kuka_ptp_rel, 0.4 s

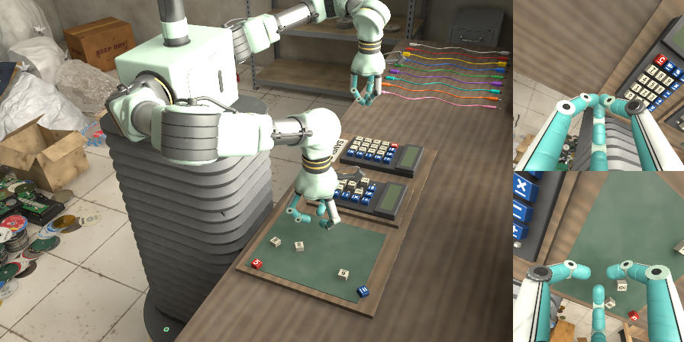R joints 111 33 -119 110 -102 81 -45, 465 -156 50, 0 0 -100, 3 -100 0, 26, tips 0 -21 132, 18 10 133, -18 11 133. L joints 107 61 -97 116 -117 115 -12, 425 315 122, 0 0 -100, 88 -48 0, 0, tips 0 8 146, 7 -3 147, -7 -3 147. Torso joints 317. Base. Camera 769 -892 744, -43 70 -57, 88 47 -8

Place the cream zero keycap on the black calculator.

R: PTP_REL {A1 0.96, A2 6.15, A3 -2.31, A4 2.53, A5 -1.80, A6 -0.10, A7 -3.54}
R: GRIP(26.3)
L: PTP_REL {A1 -0.05, A2 0.01, A3 -0.03, A4 -0.13, A5 0.00, A6 -0.05, A7 -0.12}
L: GRIP(0.5)
